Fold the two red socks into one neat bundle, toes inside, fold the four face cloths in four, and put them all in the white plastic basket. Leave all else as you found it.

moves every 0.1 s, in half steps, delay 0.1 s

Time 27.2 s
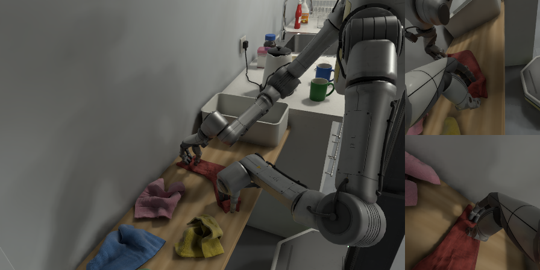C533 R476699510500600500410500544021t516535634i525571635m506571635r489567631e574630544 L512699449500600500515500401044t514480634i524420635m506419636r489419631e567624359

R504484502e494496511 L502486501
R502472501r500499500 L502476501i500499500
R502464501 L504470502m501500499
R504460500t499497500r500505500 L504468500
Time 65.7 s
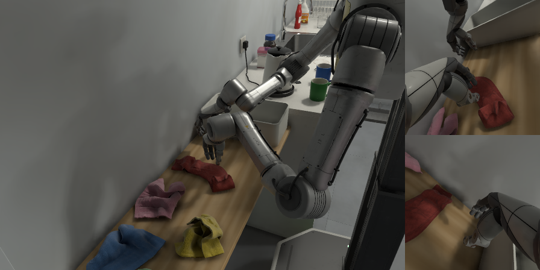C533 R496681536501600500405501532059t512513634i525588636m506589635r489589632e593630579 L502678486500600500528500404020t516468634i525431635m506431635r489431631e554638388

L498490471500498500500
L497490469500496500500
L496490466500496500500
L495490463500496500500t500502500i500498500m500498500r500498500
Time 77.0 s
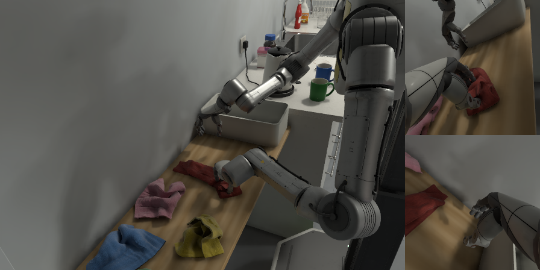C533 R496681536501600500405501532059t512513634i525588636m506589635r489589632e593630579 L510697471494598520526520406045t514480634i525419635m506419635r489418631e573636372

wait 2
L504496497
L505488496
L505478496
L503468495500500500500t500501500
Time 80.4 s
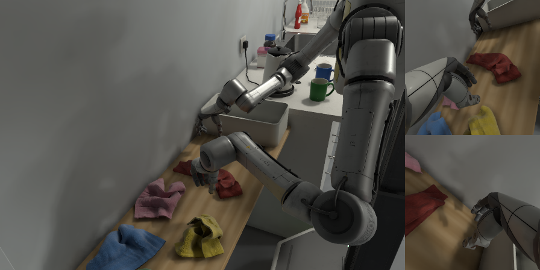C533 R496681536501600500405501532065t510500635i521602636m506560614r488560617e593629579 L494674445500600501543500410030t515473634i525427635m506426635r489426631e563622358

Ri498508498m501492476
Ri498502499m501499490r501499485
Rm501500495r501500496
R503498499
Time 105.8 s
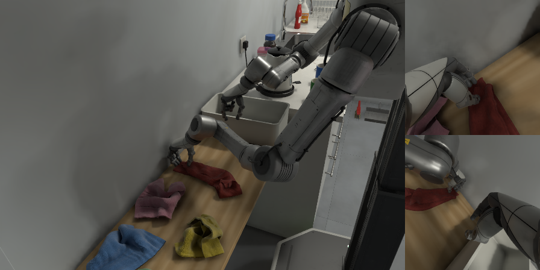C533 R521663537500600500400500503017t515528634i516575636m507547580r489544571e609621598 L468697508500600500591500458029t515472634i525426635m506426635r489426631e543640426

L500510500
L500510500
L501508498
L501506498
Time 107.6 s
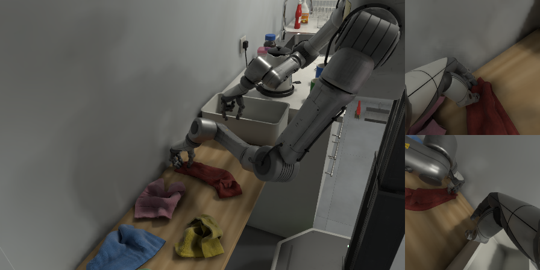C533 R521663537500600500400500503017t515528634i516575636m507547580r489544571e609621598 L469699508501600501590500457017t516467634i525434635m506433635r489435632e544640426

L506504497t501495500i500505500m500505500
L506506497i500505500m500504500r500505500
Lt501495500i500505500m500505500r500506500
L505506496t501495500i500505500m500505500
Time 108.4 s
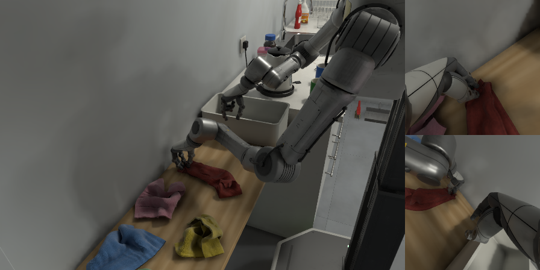C533 R521663537500600500400500503017t515528634i516575636m507547580r489544571e609621598 L469699507501600501590500457002t516462635i525444636m507443636r489447632e544641425

Lt501493498i499503499m500502499
L504504497t502480494i497509496m500504497
Lt504468488i496514494m499507495
Lt505462482i495518491m499509494
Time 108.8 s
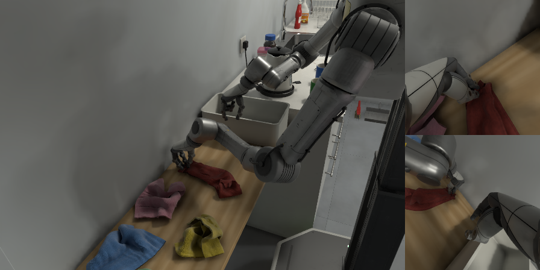C533 R521663537500600500400500503017t515528634i516575636m507547580r489544571e609621598 L469699507501600501590500457000t516461635i525447635m507445635r489448632e544641425

Lt505462482m499510494
Lt505463483m499510495
Lt505464483
Lt505464483
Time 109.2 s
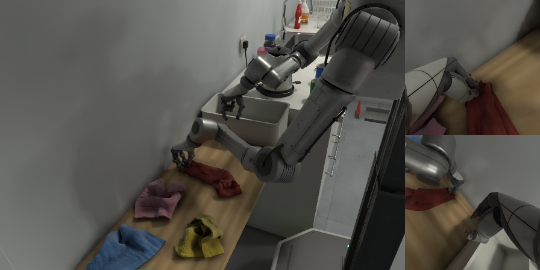C533 R521663537500600500400500503017t515528634i516575636m507547580r489544571e609621598 L470699507500600501590500457000t517459635i526446636m505445635r489448632e544641425

Lt504464483
Lt504465483
Lt504465483
Lt504465483
L502500496t504465483
L502494496t504465483
L505488496t504465483
L505482496t504466484
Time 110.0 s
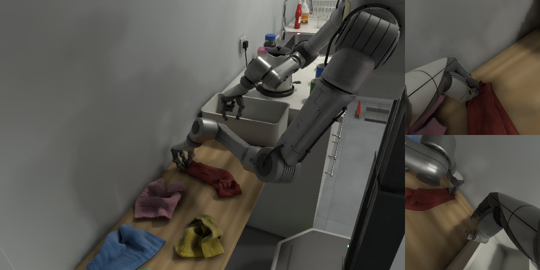C533 R521663537500600500400500503017t515528634i516575636m507547580r489544571e609621598 L470698507501600501590500457000t517458634i526445636m505446635r489448632e545641424

L506478494t504466483
L507476495t504466483
L507476495499502502500t504466483
L507476495t504466483
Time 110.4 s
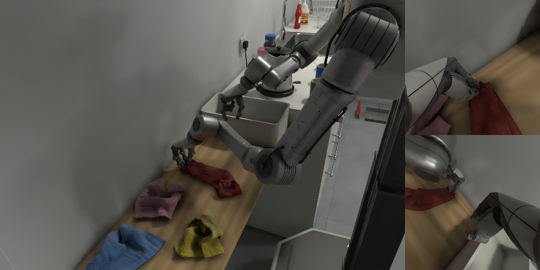C533 R521663537500600500400500503017t515528634i516575636m507547580r489544571e609621598 L471694506500600501590500457000t517458634i526445636m505446635r489448632e545641423

L508476493501504503500t504466483
L509478491501506503500t504466483
L510480490501506503500t504466483
L509482491501506503500t504466483
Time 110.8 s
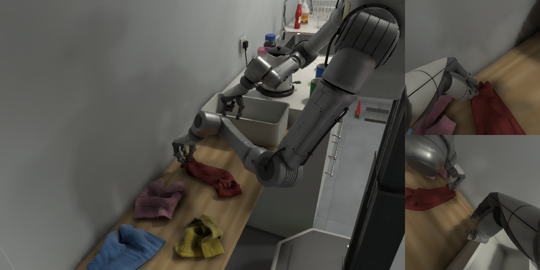C533 R521663537500600500400500503017t515528634i516575636m507547580r489544571e609621598 L472690505498600501589502454000t517457634i526445636m505446635r489448632e545641419

L507486495t504466483
L505490496502504501500t504466483
Lt504466483
Lt504466483
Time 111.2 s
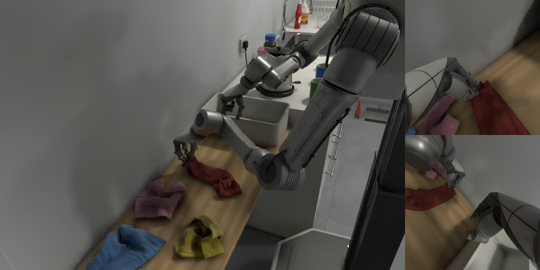C533 R521663537500600500400500503017t515528634i516575636m507547580r489544571e609621598 L473687504497600502587503451000t517457634i526445636m505446635r489448632e546641417

L503498499t504466483
Lt504466483
Lt504466483
Lt504466483
L502494496t504466483
L505490496499502502500t504466483
L508484490499504502500t504466483
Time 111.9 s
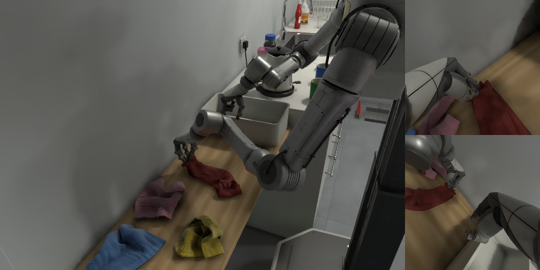C533 R521663537500600500400500503017t515528634i516575636m507547580r489544571e609621598 L473687504497600502587503451000t517457634i526445636m505446635r489448632e546641416

L511480488501506503500t504466483
L514476487502508501500t504466483
L515474485502508501500t504466483
L514472483501510503500t504466483
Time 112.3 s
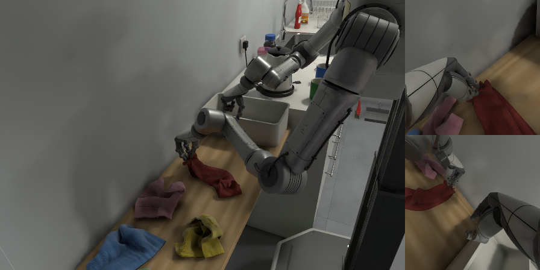C533 R521663537500600500400500503017t515528634i516575636m507547580r489544571e609621598 L475683502496600502584505447000t517457634i526445636m505446635r489448632e546641412

L517474482501510503500t504466483
L517476482502510501500t504466483
L517478482504510502500t504466483e496490466
L516478479503510504500t504466483
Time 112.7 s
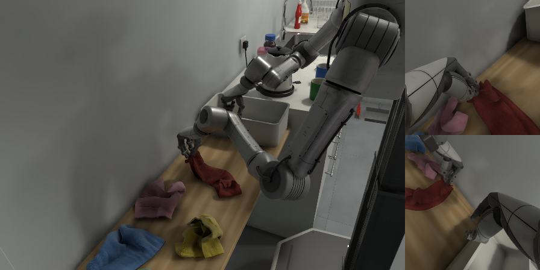C533 R521663537500600500400500503017t515528634i516575636m507547580r489544571e609621598 L478678498494600504580507441000t517457634i526445636m505446635r489448632e546639405

L518480480501510503500t504466483
L519480478502510501500t504466483
L519482478504512502500t504466483
L520484477504512502500t504466483
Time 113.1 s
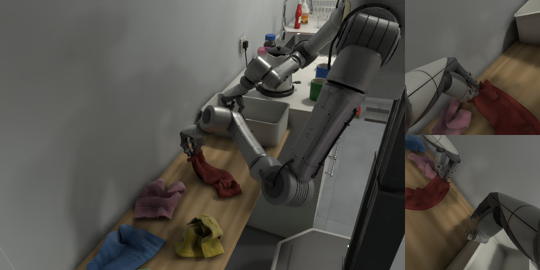C533 R521663537500600500400500503017t515528634i516575636m507547580r489544571e609621598 L482674494492600506576510435000t517457634i526445636m505446635r489448632e547638397

L520482477503512504500t504466483
L521482475503512504500t504466483
L521484475504512502500t504466483
L521488475504512502500t504466483
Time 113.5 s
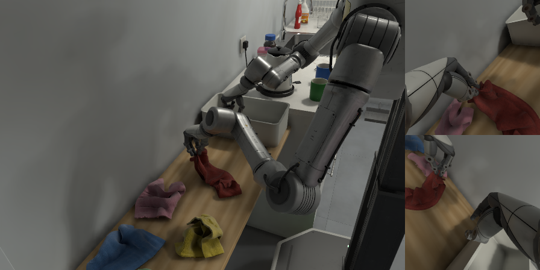C533 R521663537500600500400500503017t515528634i516575636m507547580r489544571e609621598 L485670489490599509569513429000t517457634i526445636m505446635r489448632e548635388

L522490476502512501500t504466483
L523492474504512502500t504466483
L521494475504512502500t504466483
L522500473504514502500t504466483
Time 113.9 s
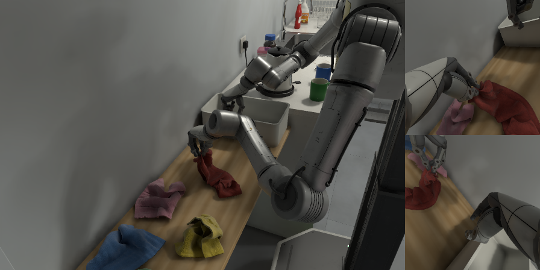C533 R521663537500600500400500503017t515528634i516575636m507547580r489544571e609621598 L490668484490599512563516424000t517457634i526445636m505446635r489448632e550632380

L522500473504514502500t504466483
L522502473504514502500t504466483
L523502474504512502500t504466483
L523502474505512503500t504466483
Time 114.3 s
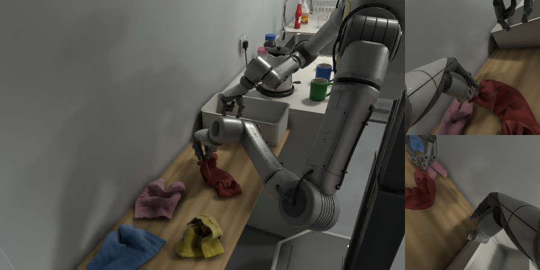C533 R521663537500600500400500503017t515528634i516575636m507547580r489544571e609621598 L494669479489598515554519418000t517457634i526445636m505446635r489448632e552628371

L522504473505514503500t504466483
L522504473504514502500t504466483
L523506474504514502500t504467483
L522506476504512502500t504467483
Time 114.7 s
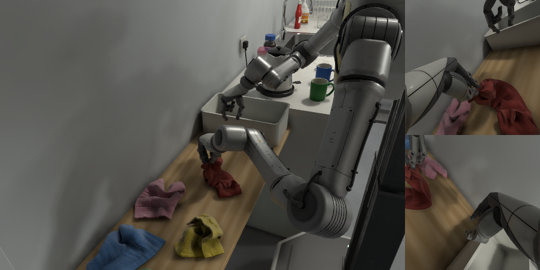C533 R521663537500600500400500503017t515528634i516575636m507547580r489544571e609621598 L498670473489598519546522414000t517457634i527445636m505446635r489448632e554622363

L520506477504512502500t504467483
L520508477504512502500t504467483
L521510478504510500500t504467483
L520512479504510500500t504467483
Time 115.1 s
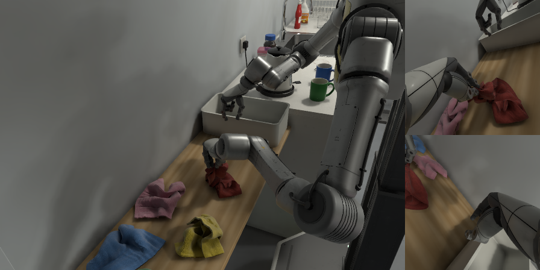C533 R521663537500600500400500503017t515528634i516575636m507547580r489544571e609621598 L502672468489597523538525411000t517457634i527445636m505446635r489448632e555617356

L520514479504510502500t504467483
L519518478504510502500t504467483
L518520480504510502500t504467483
L519520483504510500500t504467483
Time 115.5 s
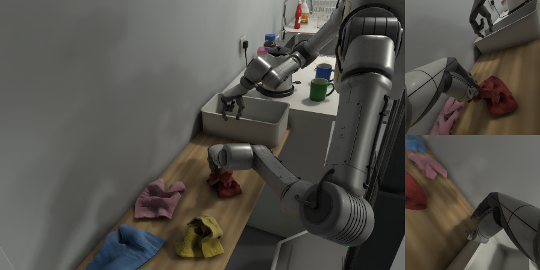C533 R521663537500600500400500503017t515528634i516575636m507547580r489544571e609621598 L505675465490596526532528410000t517457634i527445636m505446635r489448632e556613353

L518518485504508500500t504467483
L514516487504506500500t504467483
L509512491502504501500t504467483
L507506495t504467483
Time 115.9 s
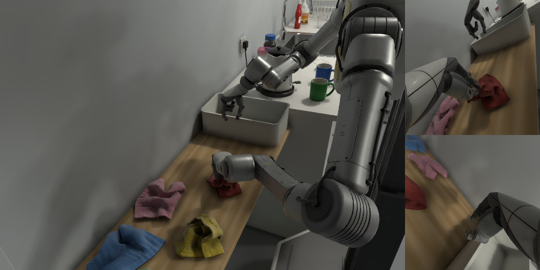C533 R521663537500600500400500503017t515528634i516575636m507547580r489544571e609621598 L508679461491595530527531409000t517457634i527445636m505446635r489448632e556609350

Lt504467483
Lt504467483
Lt504467483
Lt504467483
Lt504467483
L504498502t504467483
L504498505t504467483
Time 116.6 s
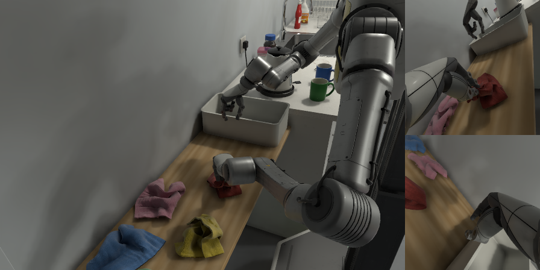C533 R521663537500600500400500503017t515528634i516575636m507547580r489544571e609621598 L509680461491595529526531409000t517457634i527445636m505446635r489448632e556609350

Lt504467483
Lt504467483
Lt504467483
Lt504467483
L503498499t504467483
L506500497502502501500t504467483
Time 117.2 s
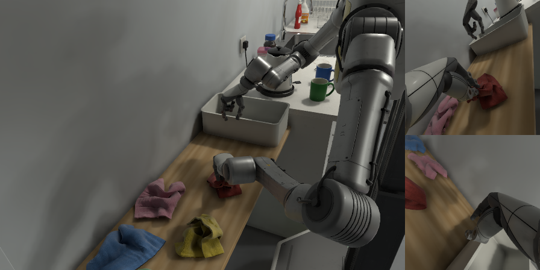C533 R521663537500600500400500503017t515528634i516575636m507547580r489544571e609621598 L509680461491595530526531409000t517457634i527445636m505446635r489448632e556609350

L508500493t504467483
L512502491502504501500t504467483
L513502489t504467483
L515504485500504500500t504467483
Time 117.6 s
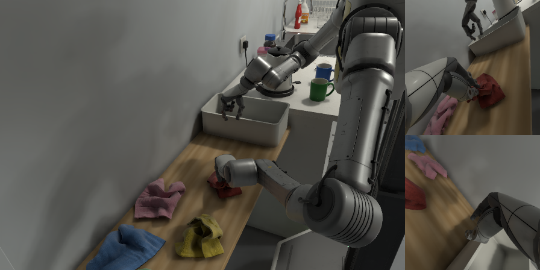C533 R521663537500600500400500503017t515528634i516575636m507547580r489544571e609621598 L511680459491595531524532408000t517457634i527445636m505446635r489448632e556607349

L518504485502506501500t504467483
L517506486502506501500t504467483
L515508485503504499500t504467483
L515508485503504499500t504467483
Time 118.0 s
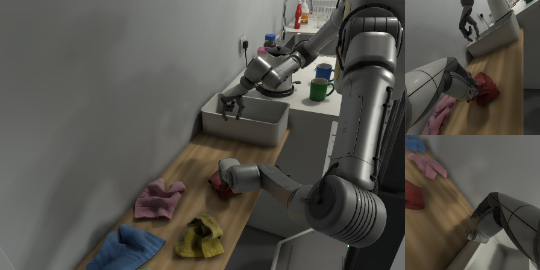C533 R521663537500600500400500503017t515528634i516575636m507547580r489544571e609621598 L514682456492594532521533408000t517457634i527445636m505446635r489448632e556604346

L515508485502504501500t504467483
L514508487502504501500t504467483
L514510487502504501500t504467483
L511510488502504501500t504467483
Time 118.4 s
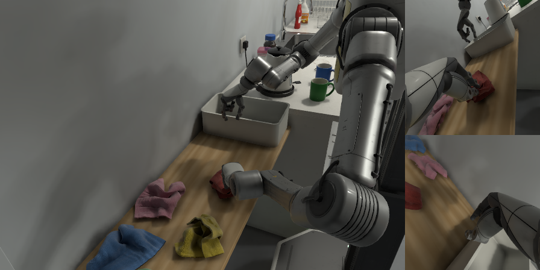C533 R521663537500600500400500503017t515528634i516575636m507547580r489544571e609621598 L516684453493594534518535408000t517457634i527445636m505446635r489448632e555601345

L509512487t504467483
L509512487503502499500t504467483
L511514488503502499500t504467483
L508514489502504501500t504467483
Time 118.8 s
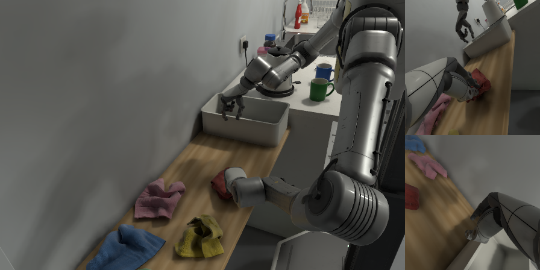C533 R520663537500600500400500503017t515528634i516575636m507547580r489544571e609621598 L518687450494593536517536408000t517457634i527445636m505446635r489448632e554600345

L508512490502502501500t504467483
L507508492502502501500t504467483
L506506497t504467483
L503502499t504467483
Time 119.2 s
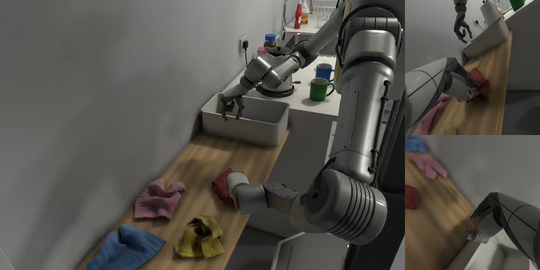C533 R521663537500600500400500503017t515528634i516575636m507547580r489544571e609621598 L519689448494593537515538409000t517457634i527445636m505446635r489448632e553599345

Lt504467484
Lt504467483
Lt504467483
Lt504467483
Lt504467483
Lt504467483
Lt504467483
Lt504467484
Lt504467484
Lt504467483
Lt504467483
Lt504467483
Lt504467483
Lt504467483
Lt504467483
Lt504467483
Lt504467483
Lt504467483
Lt504467483
Lt504467483
Lt504467483
Lt504467483
Lt504467483
Lt504467483
Lt504467483
Lt504467483
Lt504467483
Lt504467483
Lt504467483
L502502501t504467483
L502506501t504467483
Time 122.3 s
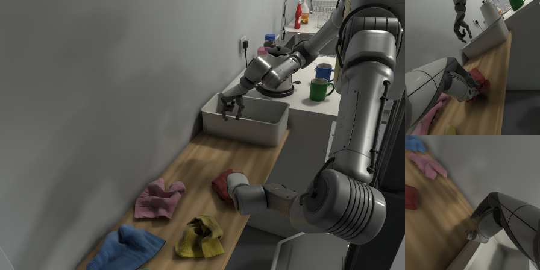C533 R521663537500600500400500503017t515528634i516575636m507547580r489544571e609621598 L519690448494593537515537408000t517457634i527445636m505446635r489448632e553599345

L501508503t504467483
L500510504t504467483
L499512506500498500500t504467483
L499514506t504467483
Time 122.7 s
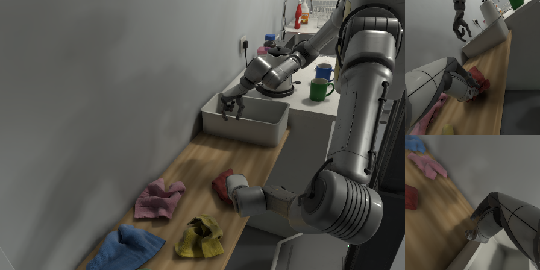C533 R520663537500600500400500503017t515528634i516575636m507547580r489544571e609621598 L518692449494593537515538409000t517457634i527445636m505446635r489448632e553601346

L500512509t504467483
L500512509t504467483
L497512510t504467483
L496512511t504467483
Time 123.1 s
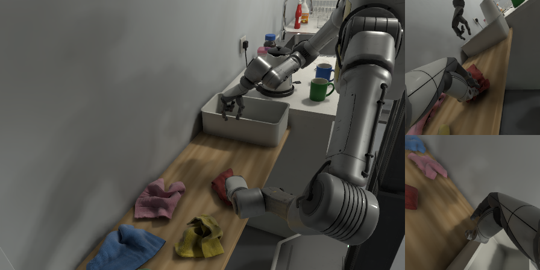C533 R521663537500600500400500503017t515528634i516575636m507547580r489544571e609621598 L517695451494593537516538409000t517457634i527445636m505446635r489448632e552604348

L497510514t504467483
L499508515t504467483
L499504515t504467483
L498502517t504467483
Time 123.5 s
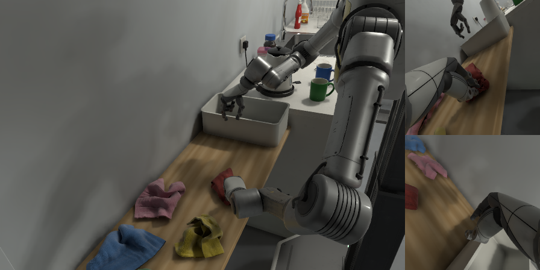C533 R520663537500600500400500503017t515528634i516575636m507547580r489544571e609621598 L517698454494593537516538409000t517457634i527445636m505446635r489448632e552607350

L498502517t504467483
L499502515t504467483
L499500511t504467483
L500498509t504467483
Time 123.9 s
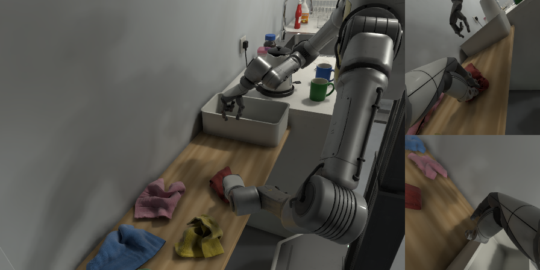C533 R521663537500600500400500503017t515528634i516575636m507547580r489544571e609621598 L516698457494593537516538409000t517457634i527445636m505446635r489448632e551609352

Lt504467483
Lt504467483
Lt504467483
Lt504467483
Lt504467483
Lt504467483
Lt504467484
L504498497t503473488i495516493m501505496r500498500
L503496495496502498500t501490496i497503498m501497499r500492500
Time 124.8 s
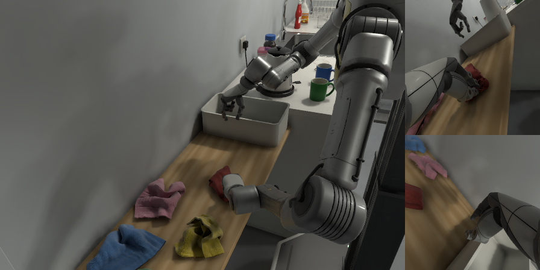C533 R521663537500600500400500503017t515528634i516575636m507547580r489544571e609621598 L516698457493593537516538409000t517457634i527445636m505446635r489448632e551609352

L503494495t499505499i497492499m501491500r500487501
Lt499509501i496490500m501491501r500490500
Lt498511501i498490499m501491501r500493500
L502498501t499506501i499494500m500496500
